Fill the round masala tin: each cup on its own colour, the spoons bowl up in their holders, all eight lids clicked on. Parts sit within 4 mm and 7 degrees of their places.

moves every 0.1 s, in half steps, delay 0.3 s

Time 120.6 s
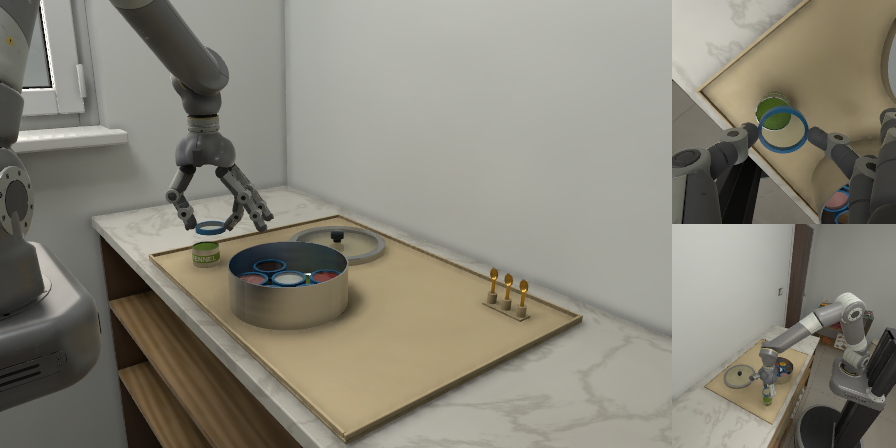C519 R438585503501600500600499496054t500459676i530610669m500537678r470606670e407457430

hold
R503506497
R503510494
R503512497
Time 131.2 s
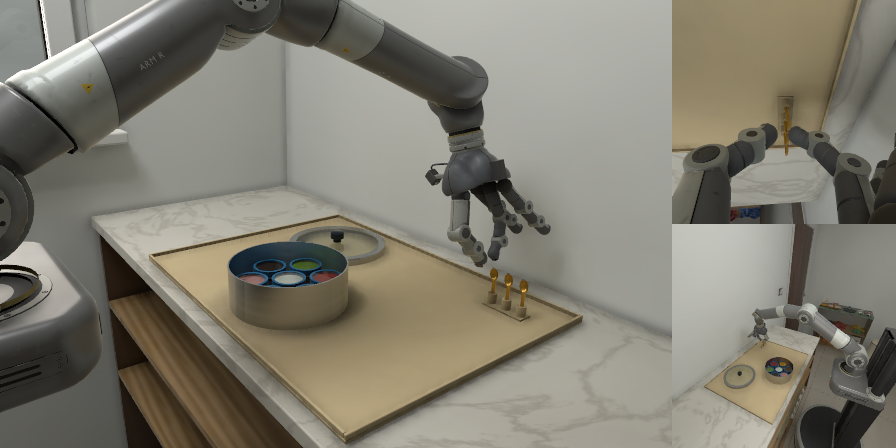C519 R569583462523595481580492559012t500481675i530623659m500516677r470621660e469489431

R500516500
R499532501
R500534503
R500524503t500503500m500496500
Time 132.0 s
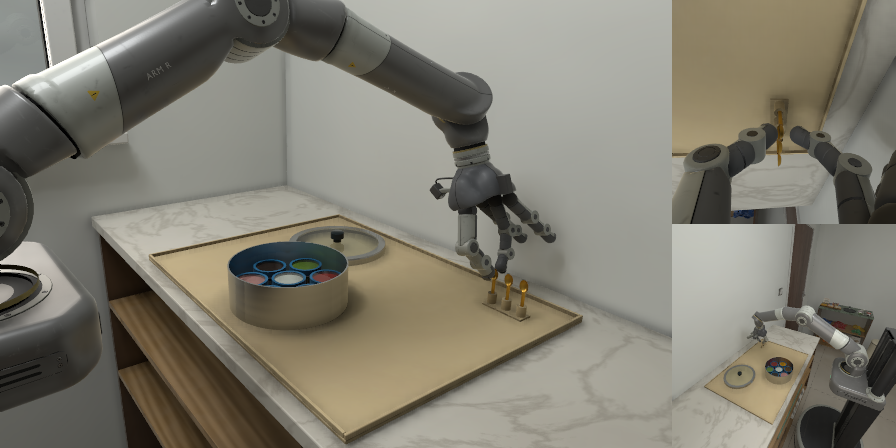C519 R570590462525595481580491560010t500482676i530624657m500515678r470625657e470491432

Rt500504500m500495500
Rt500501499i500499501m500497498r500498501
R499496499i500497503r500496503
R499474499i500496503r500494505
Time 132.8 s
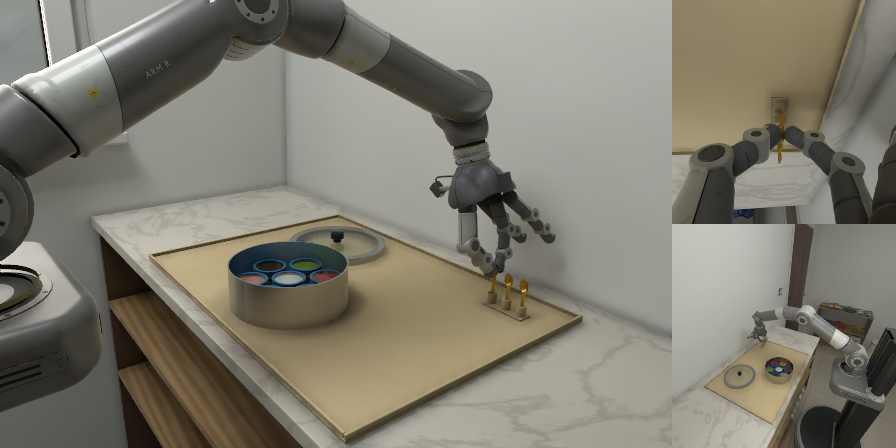C519 R569586462525595482580491560002t500485675i530620661m500511678r470620661e469490432

R392460476499520501500
R382480474499522501500
R380490474499522501500
R381498473499524501500
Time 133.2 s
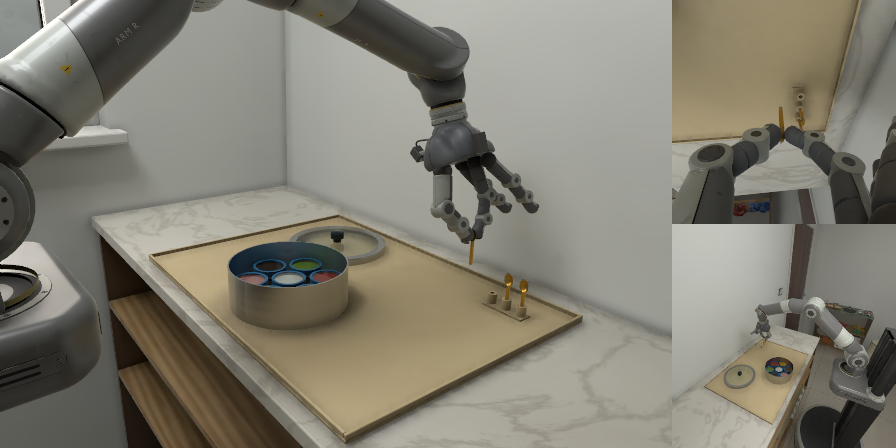C519 R551570458523595480586490550002t500485675i530619662m500511678r470616664e453471428

R380500471498524504500
R380500471498524504500
R378502473499524501500i500501499m500498500r500499501
R381502473499524501500
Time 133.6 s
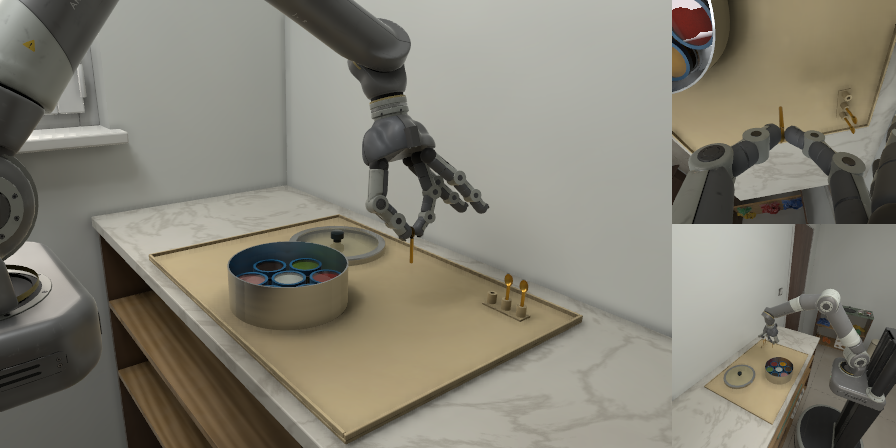C519 R528569453520595477592489537002t500485675i530619662m500510678r470616664e440461424

R381504473497522503500
R387512473497518503500
R399524478499514501500
R436542485500510503500
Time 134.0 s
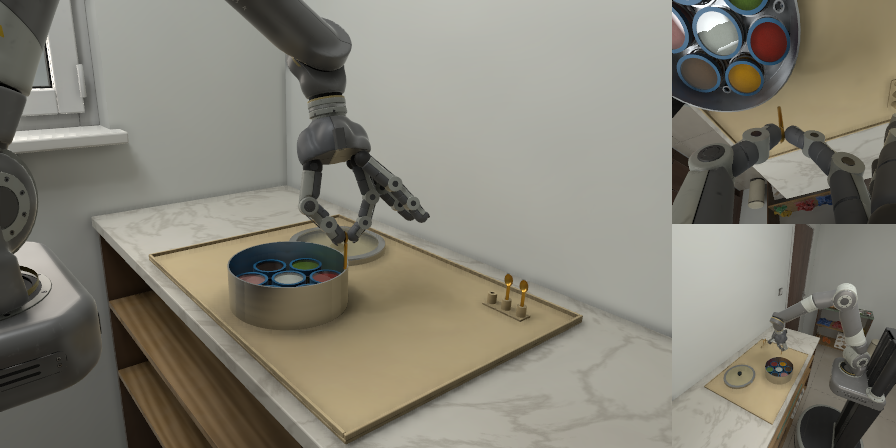C519 R498569446515595474598490518002t500485675i530617664m500511678r470615664e423449412

R475554493
R496538498
R500512500
hold
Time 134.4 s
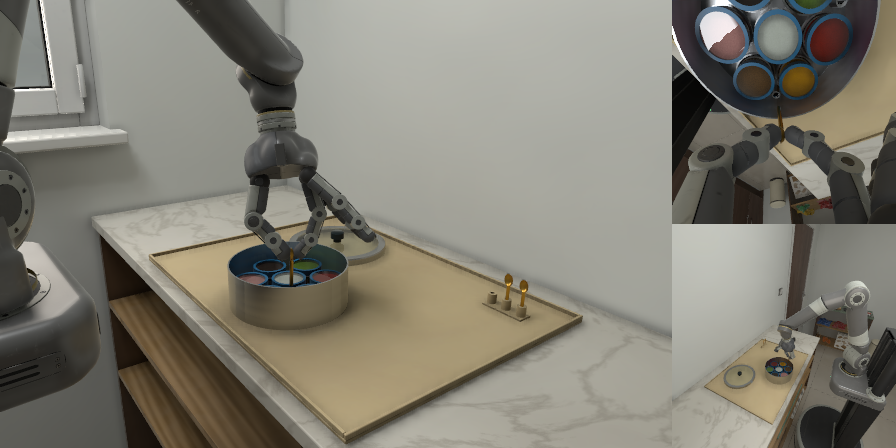C519 R484577442512595472599490511002t500485675i530617664m500511678r470615665e419448410

R499500499
R500502500
R501512499
R503520497
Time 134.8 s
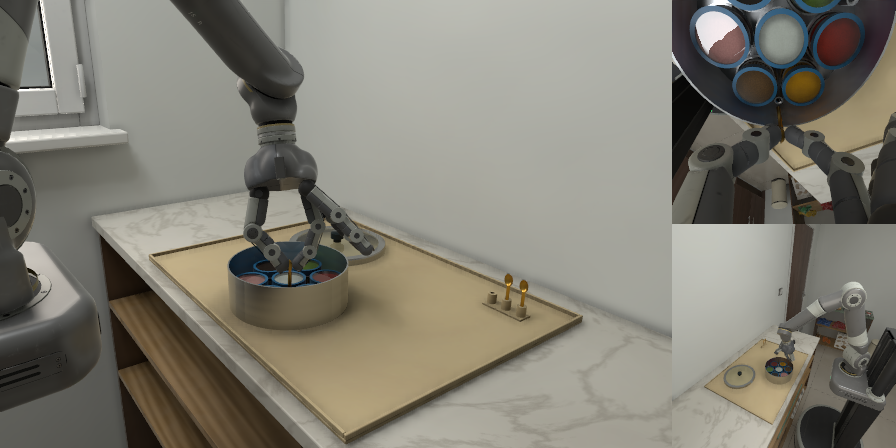C519 R483579442512595472599491511002t500485675i530617664m500511678r470615665e419448411

R503522500
R501518501
R499514499
R499516499
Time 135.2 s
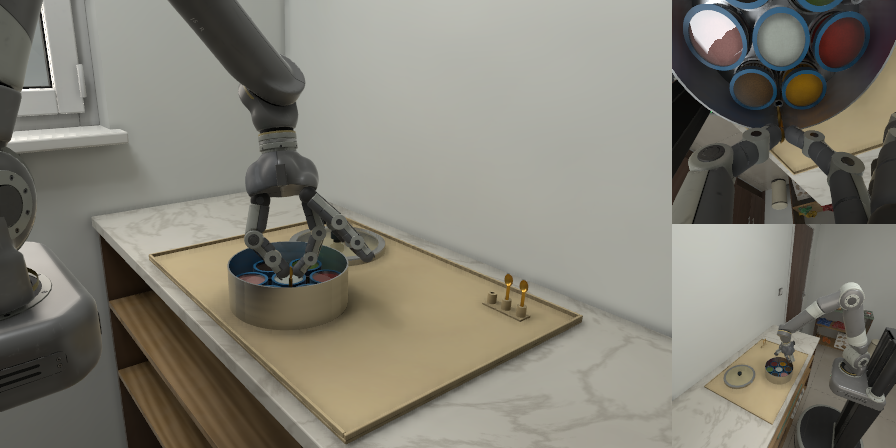C519 R484582442512595472599491511002t500485675i530617664m500511678r470615665e421449414

R500520500
R500522500
R500520500
R500514500t500501500i500502498m500498499
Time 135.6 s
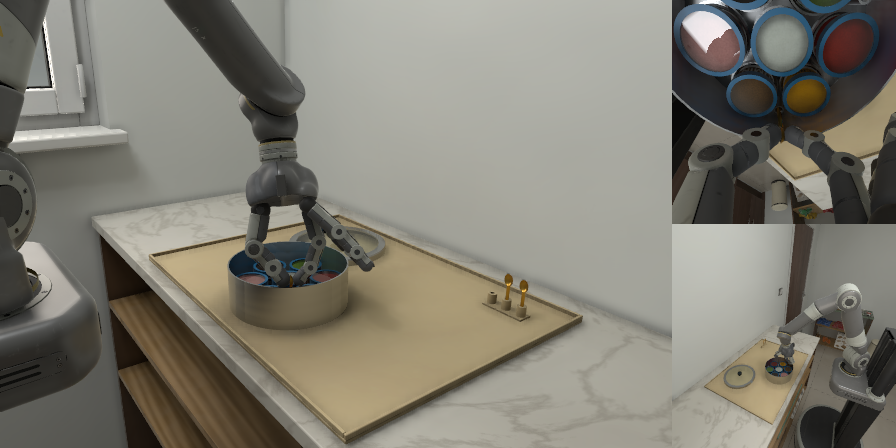C519 R484586442512595472599491511002t500485675i530617664m500511678r470615665e421451417

Ri500501499m500499500
R500502500t500499500i500501500m500501500
Rt500498500m500502500
Rt500496500m500504500
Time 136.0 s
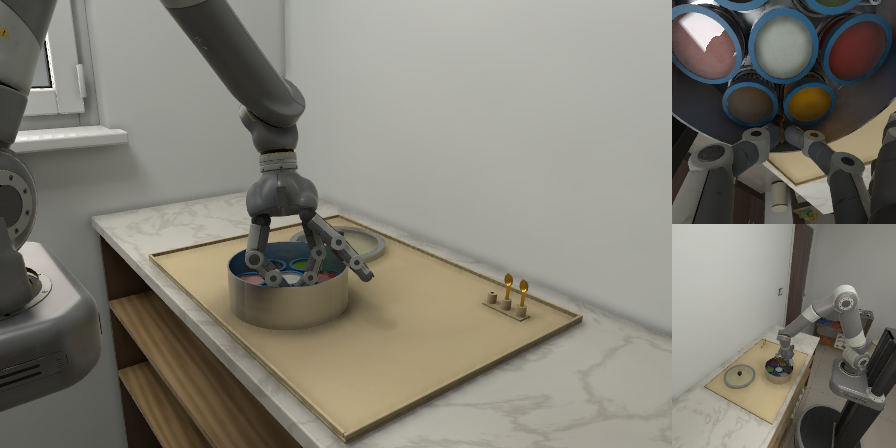C519 R484590442512595472599491511003t500485675i530616665m500511678r470615665e422452419

Rt500496500i500501500
Rt500498500i500504497m500505500r500504497
hold
hold
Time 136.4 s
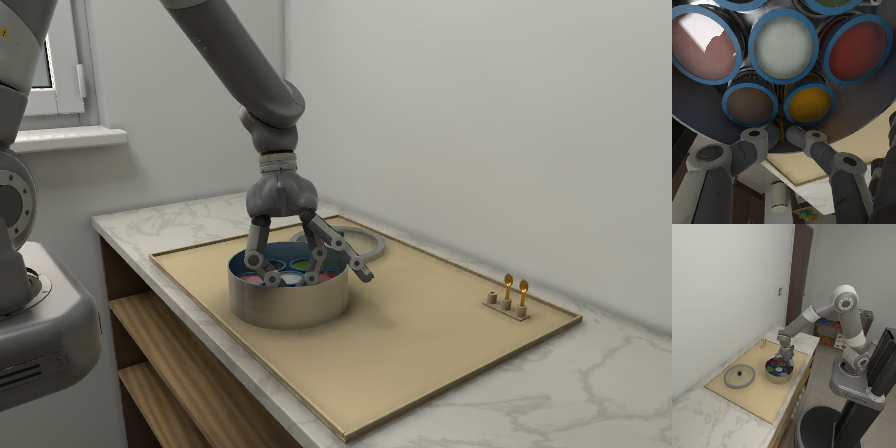C519 R484590442512595472599491511008t500482675i530616664m500513678r470615665e422452419

Ri500502498
Rr500501499
hold
hold
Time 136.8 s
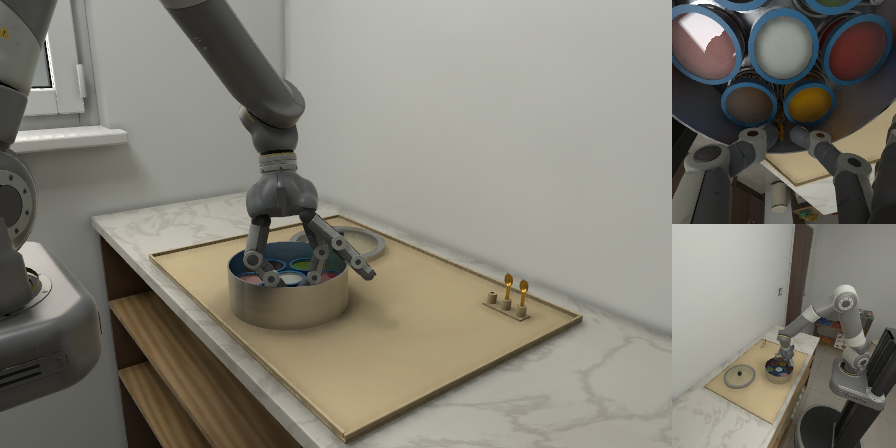C519 R484590442512595472599491511013t500481675i530619662m500517678r470619662e422452419

R500466500
R506434500
R534432505500496500500i500505496r500503498
R568452509499490501500r500504497
R594474515497486500500i500505496r500503497e527518527
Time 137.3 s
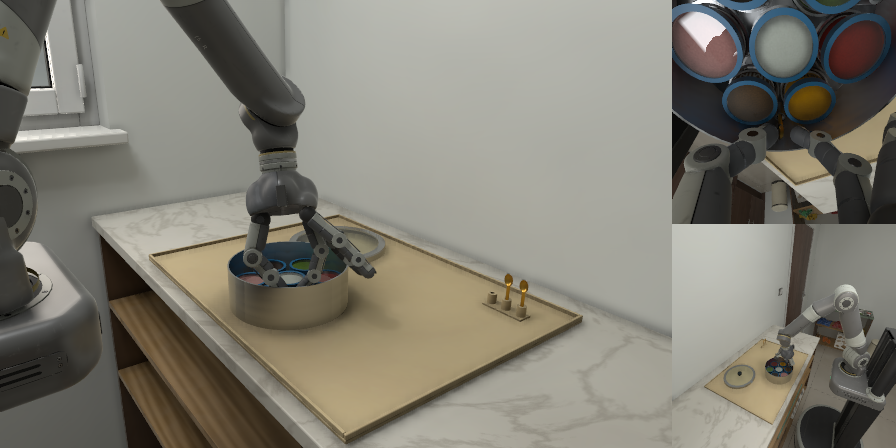C519 R484585442512595472599491511013t500481675i530617664m500517678r470620661e421449414

R608488515499484499500i500505496r500502498
R614496516500482500500r500502498
R617500516500480500500r500503497
R615500514501478499500r500504496
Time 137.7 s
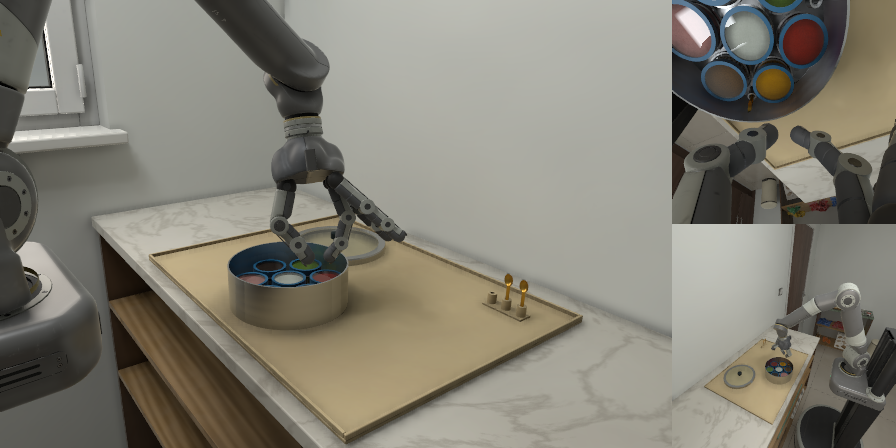C519 R500575445514595473598491519013t500481675i530621660m500517678r470622659e427453418

R614500516501476499500i500501499r500504496
R615498514500478497500r500503497
R615500517500478497500
R615500517503478497500
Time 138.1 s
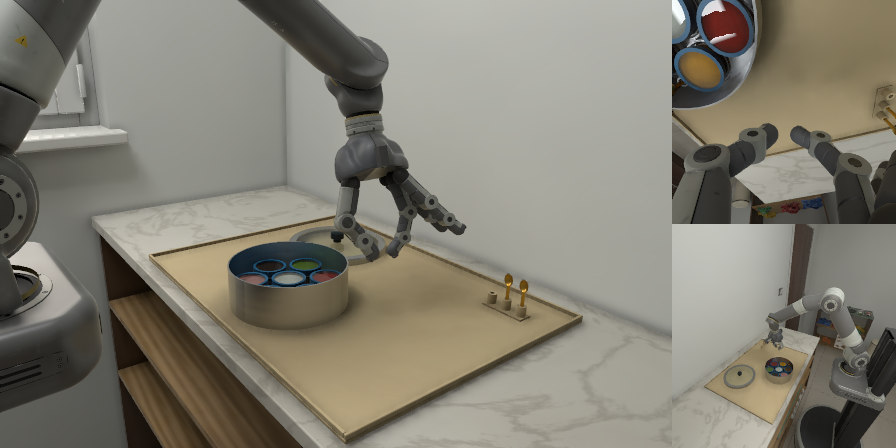C519 R522575448517595475594492532013t500481675i530624658m500517678r470621660e437459423

R615502517503480497500r500503497
R615508514501482499500
R608518515501482499500r500503497
R583534511503486497500r500503497
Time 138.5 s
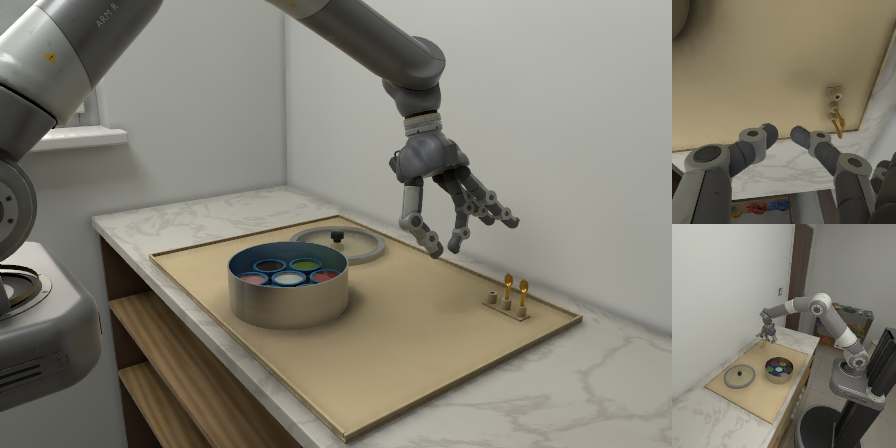C519 R548575452521595478588492548013t500481675i530625657m500518678r470620661e453470427

R551544508503490497500r500503497
R524530505r500503497
Rr500503497
hold
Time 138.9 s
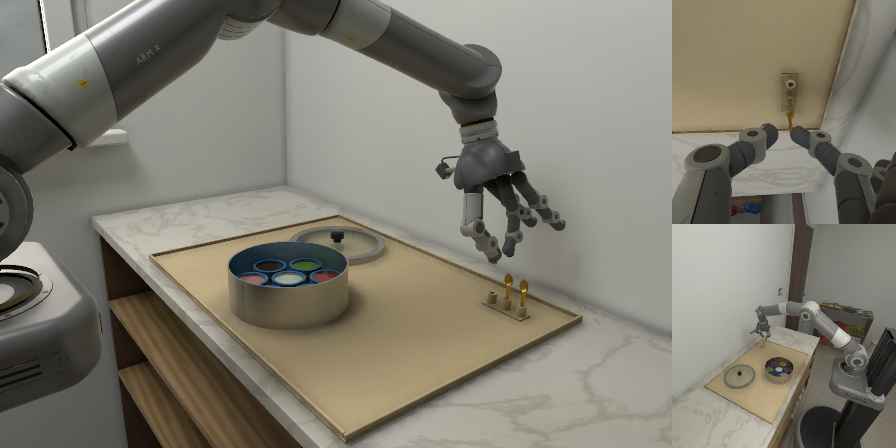C519 R571579455523595481581492558013t500481675i530625657m500518678r470618663e469485428

Rr500505496
R501504501r500506495
R501516501
R500528500r500505496
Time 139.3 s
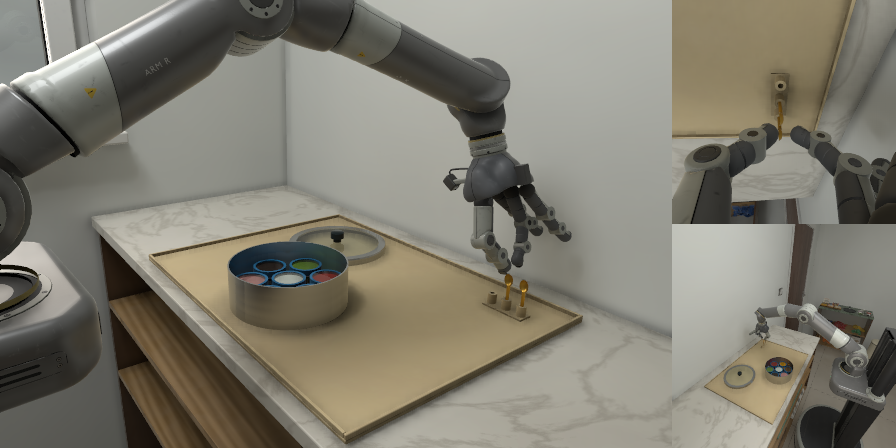C519 R574583456525595482580491560013t500481675i530625657m500518678r470615665e471489428

R500530500r500505496
R500524500499500499500t500503501m500495500r500505495
R500514500t500504501m500494500r500503497
R499506501t500505500m500494500
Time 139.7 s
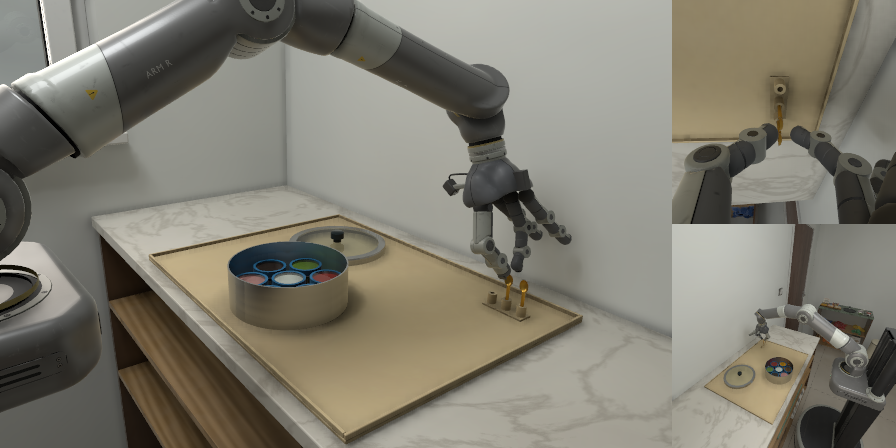C519 R574587456524595482580491560013t500481675i530625657m500518678r470620661e472491428

Rt500506500m500494500
Rt500506500m500494500
Rt500502499m500497498
Ri500496503m500496497r500502499
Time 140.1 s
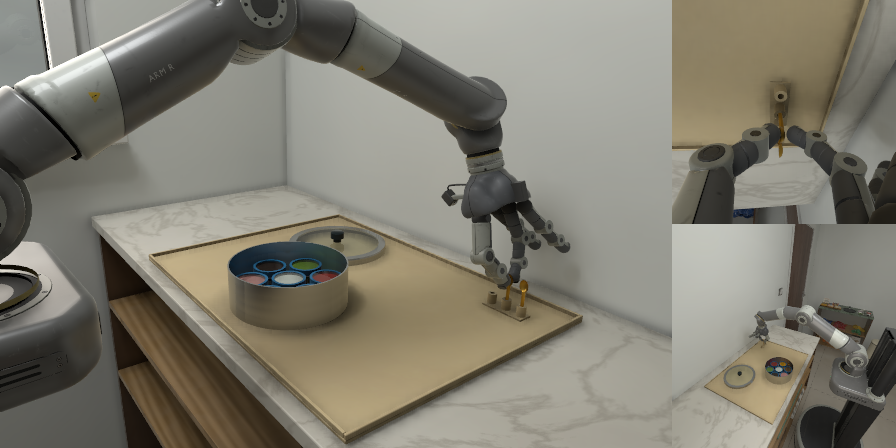C519 R574590456525595482580491560004t500485676i530625657m500512679r470621660e472492429

R500496500i500495504r500500499
R500474500i500494505r500499501
R494446500500496500500i500495504m500497499r500496503
R467422500500484500500
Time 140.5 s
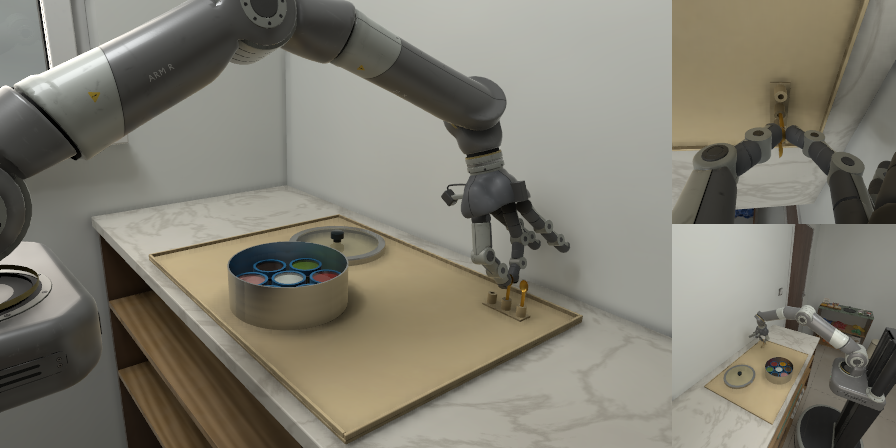C519 R574590456525595482580491560002t500486676i530622659m500511678r470621660e472491429

R438414500500472500500
R411428503500460500500i500498501r500498502
R394454505499452501500e410404466
R385472507499446501500e408416464
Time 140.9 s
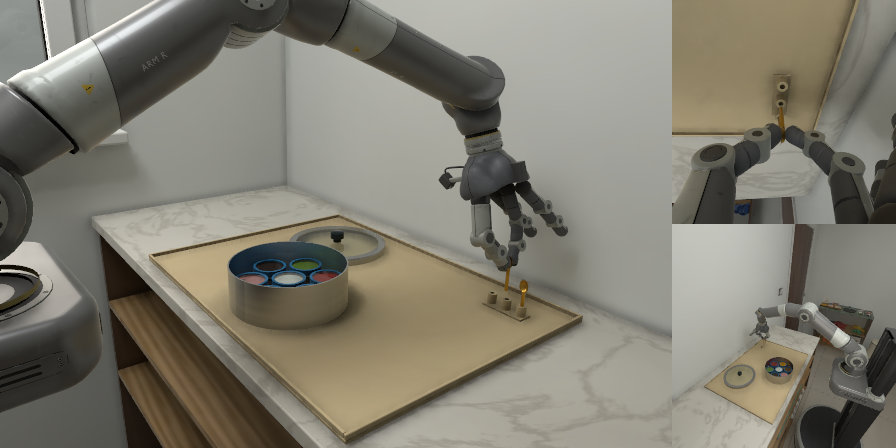C519 R569577456527595484574490566002t500486676i530617663m500511678r470617663e464477425

R382482510499440501500r500502499e419424449
R385492513499438501500
R392498517499436501500
R400500526497436503500
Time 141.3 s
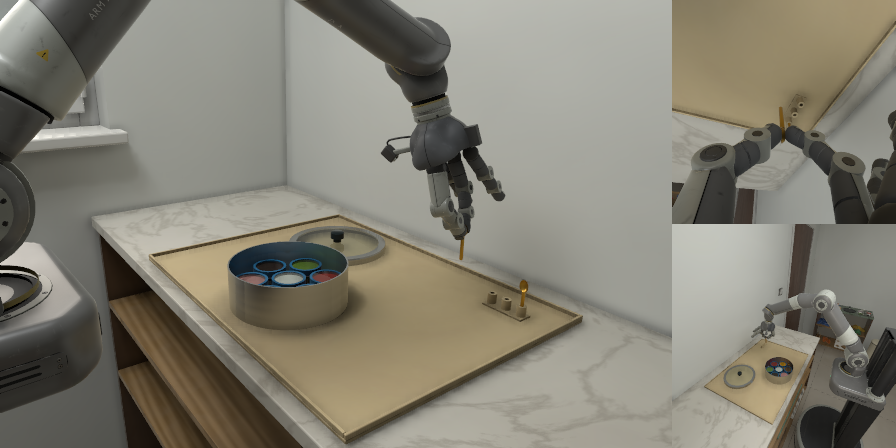C519 R549568457531595494548490587002t500486676i530615664m500511678r470616664e448461418

R405500532498438504500
R412502537500438503500
R413504541500438503500
R417512543500444503500
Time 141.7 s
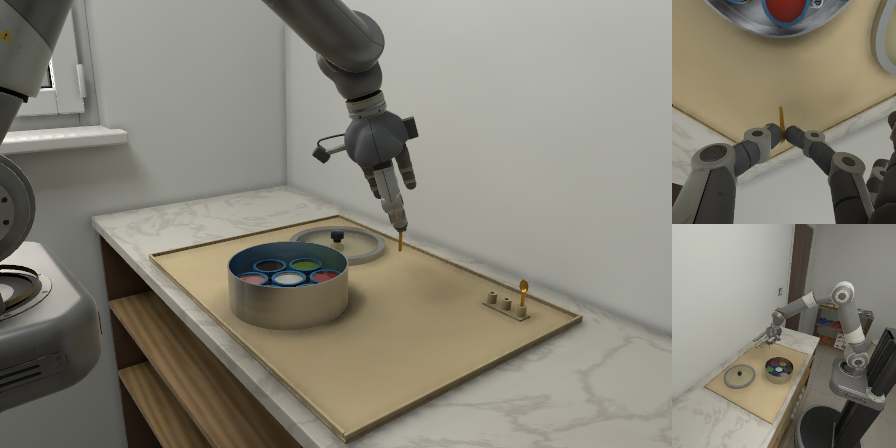C519 R521566463530595510494491599002t500486676i530615664m500511678r470617663e434448403

R427526542500452500500
R449546530501466501500
R477560513500484503500
R496550504500494503500
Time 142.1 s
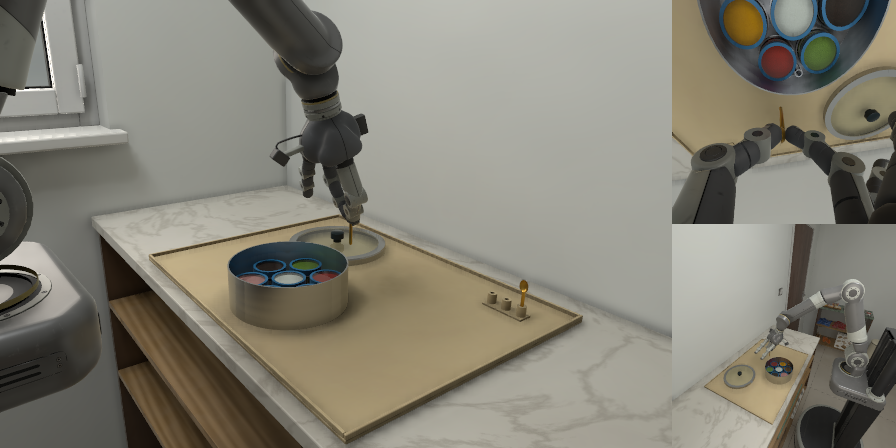C519 R502568471522595522451492587002t500486676i530615664m500511678r470617664e430446398

hold
hold
R500498497
hold
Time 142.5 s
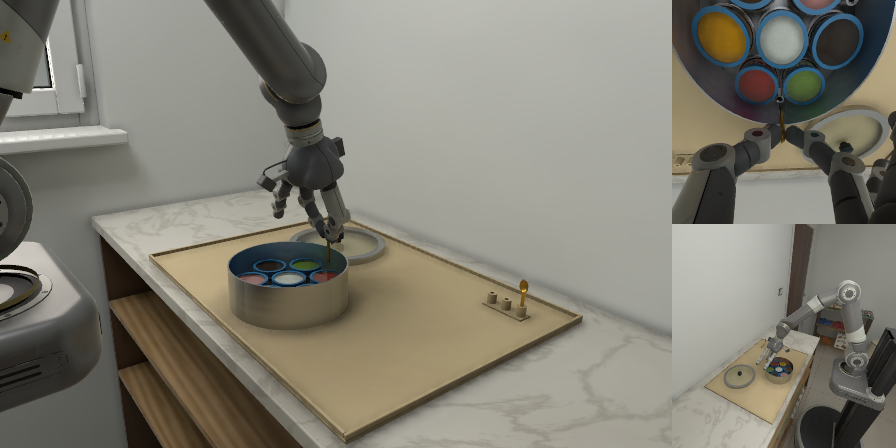C519 R497579475518595524441491580002t500486676i530615664m500511678r470617664e435448402

R501508499
R502516496
R502522496
R501520499
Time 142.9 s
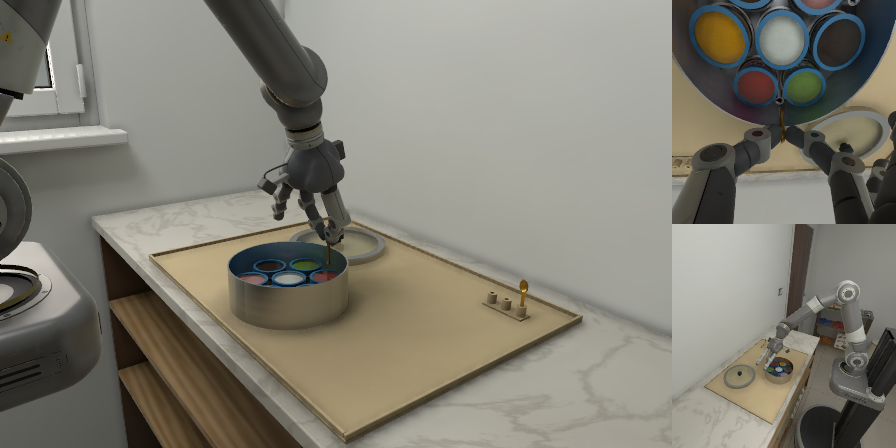C519 R497579474519595524441491580002t500486676i530615664m500511678r470617664e435448402

R500516500
R500514500
R499518499
R499524499
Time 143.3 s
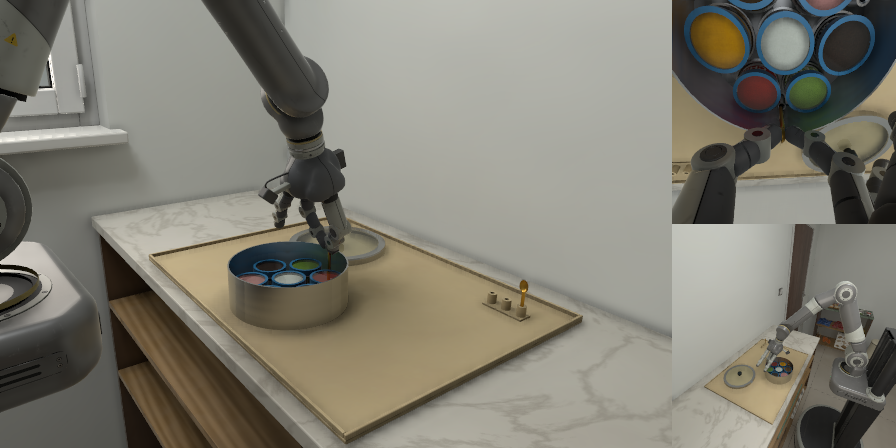C519 R497583474518595524441491580002t500486676i530615664m500511678r470617664e437450403

R500522500
R500516500r500502498
R500508500t500501500m500499500r500501499
R500504500t500499500m500501500r500501500
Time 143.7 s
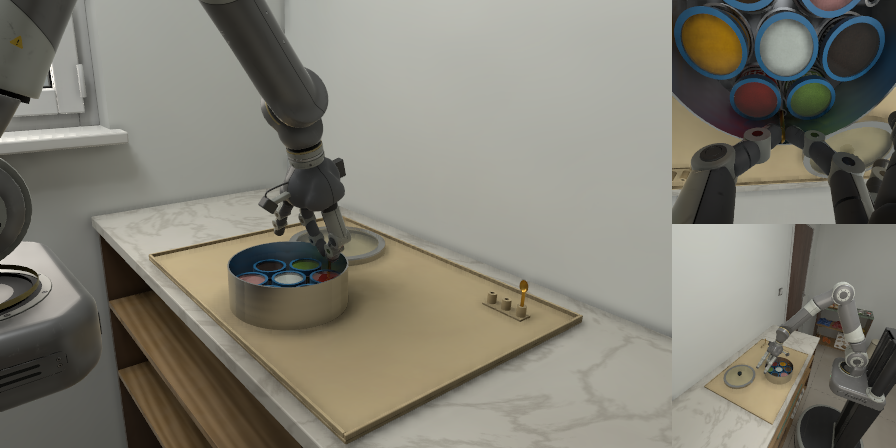C519 R497587474518595524441491580002t500486676i530615664m500511678r470617664e439451405

Rt500498500m500502500
Rt500497500m500503500r500501499
Rt500495500m500504500
Rr500499501
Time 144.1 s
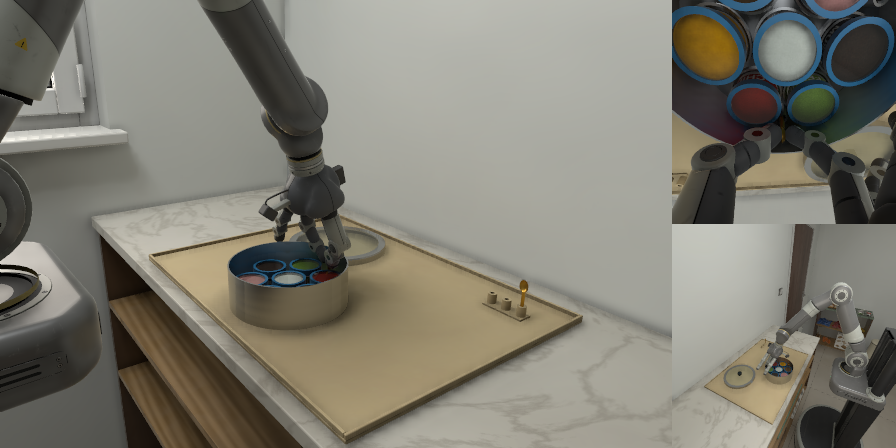C519 R497590474518595524441491580003t500485676i530615664m500512678r470616664e440452406

Rt500496500r500499501
Rt500497500r500500501
Rr500501500
hold
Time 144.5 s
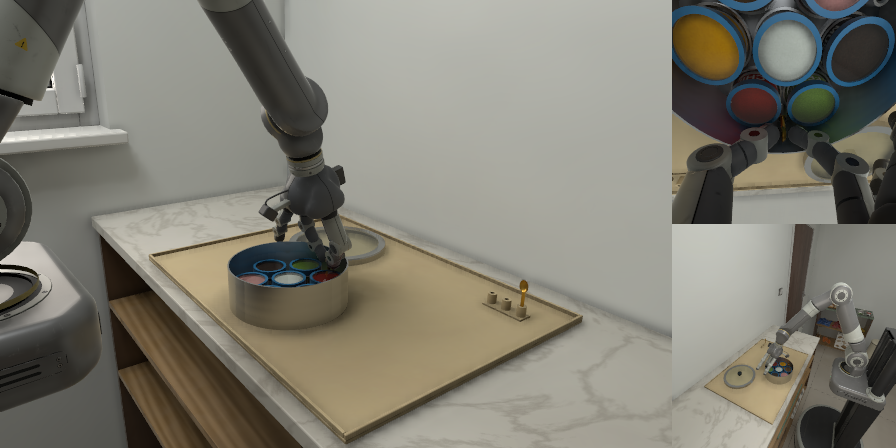C519 R497590474518595524441491580011t500482676i530615664m500516678r470617664e440452406

hold
Rr500500501
R500492500t500499500i500503498m500501499r500503498
R501458499500502500500i500506496r500505496
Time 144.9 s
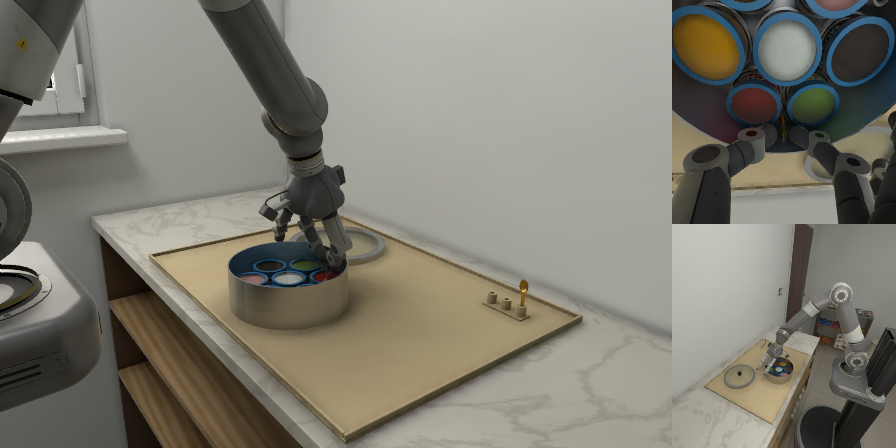C519 R497590474518595524441491580013t500480676i530615664m500516678r470617664e440452406

R506422497500506500500t500501500i500507495m500501500r500505495
R525400491500516500500i500506496r500505496
R550400484500528500500r500504496
R579420480500542500500i500502498
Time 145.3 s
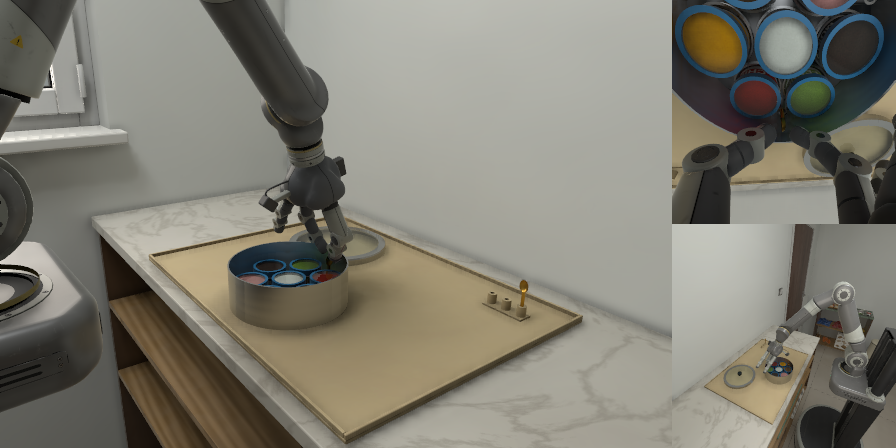C519 R498581474519595524443491582015t500479676i530621660m500517678r470621661e436449402

R599442472500552500500r500505496
R611464467499560501500r500503497
R616478465500564500500i500504497r500504496
R618490466499564499500r500502498
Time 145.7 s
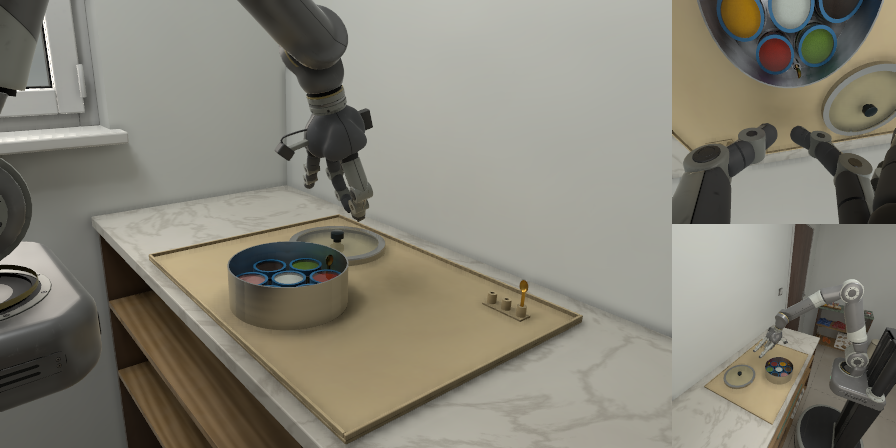C519 R514562469525595518470491595014t500480676i530622659m500518678r470621660e433447400

R618496466499566499500i500502498
R616504468499566499500e558552561
R618512466500564497500e563564561
R616526468500562497500
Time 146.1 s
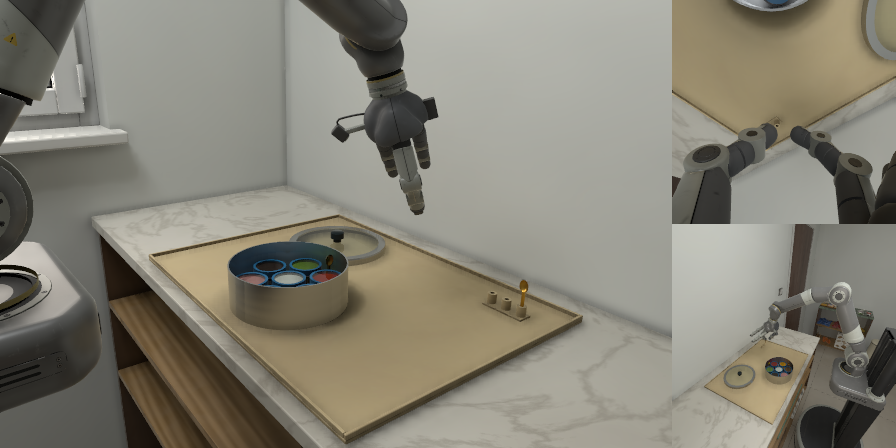C519 R537559462530595505513491599014t500480676i530625657m500518678r470625657e440452406

R611540467500558497500
R601562471500550497500
R582578477501542499500
R550584484501528499500
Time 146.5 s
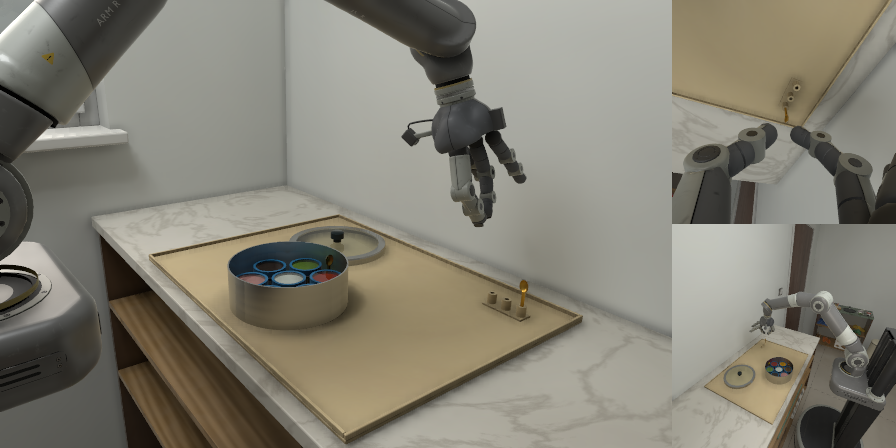C519 R566564454528595488563491577014t500480676i530625657m500518678r470625656e460472422

R525574491500514497500
R507542499500504497500
hold
hold
